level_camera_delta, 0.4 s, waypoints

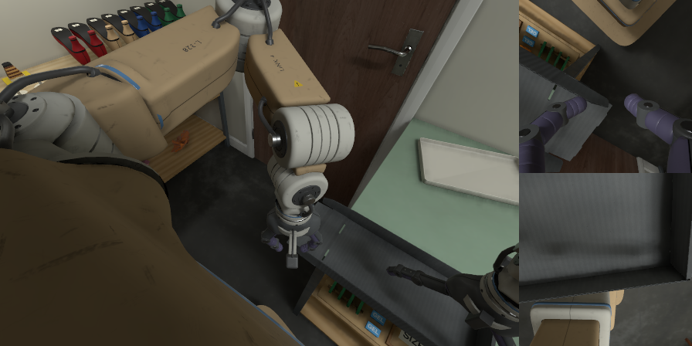R 326 498 75, 1 100 -1, 65 -1 -76, 126, tips 0 -102 126, 0 101 129. L 66 489 204, 7 100 -1, -99 7 8, 36, tips 0 27 146, 0 -26 146. Base. Head 49 50. Camera 1372, 0 77 64, 100 0 0

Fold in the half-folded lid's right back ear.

R500500500t500500500i500501499 L500500500500500500501i500500500 B527482570
